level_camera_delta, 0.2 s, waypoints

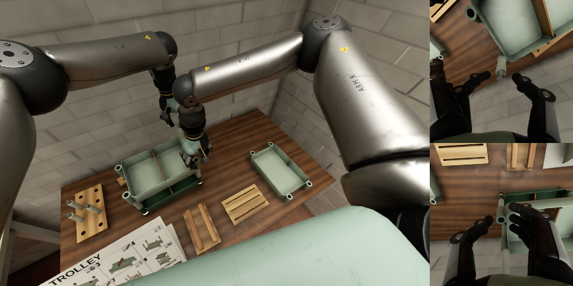R -65 540 341, -1 100 1, -86 0 -51, 28, tips 0 -24 145, 23 22 146, 0 22 147, -23 22 147. L -149 490 479, 4 100 0, -99 4 10, 38, tips 0 29 145, 23 -98 133, 0 -27 146, -23 -96 134. Base. Camera 830, 0 79 61, 100 0 0

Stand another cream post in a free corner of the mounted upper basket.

R500500500500500500501t500499500i500500500m500500500r500500500 L487462484500500500501t500501500i500496497m500500500r500495496 B500500500
